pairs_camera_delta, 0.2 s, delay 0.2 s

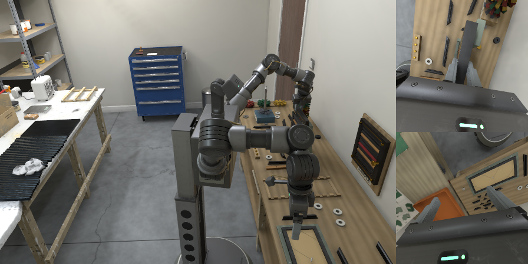R 301 278 942, 5 87 49, 22 -49 84, 110. L 666 -150 1998, 4 65 76, 100 -5 -2, 22. Base. Camera 2001, -5 -87 -49

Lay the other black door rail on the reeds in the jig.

R: position x=+0 y=+0 z=+0 | L: position x=+1 y=+17 z=+10 rotation rx=-0.1 ry=+0.0 rz=+0.0 grip=-21 | base forward=+0 left=+0 turn_left=+0.0
